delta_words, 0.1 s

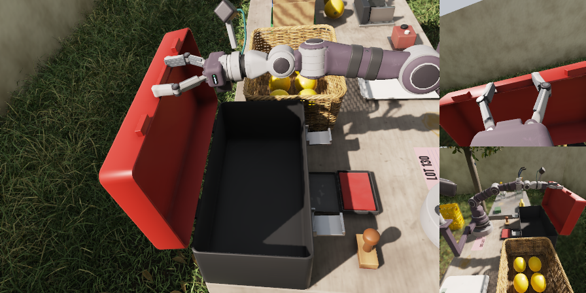R -129 301 477, -99 9 12, 12 0 99, 70. Camera 636, -9 70 70, 99 13 0

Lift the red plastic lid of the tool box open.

R left 4 down 1 away 1 tipleft 1 close 12
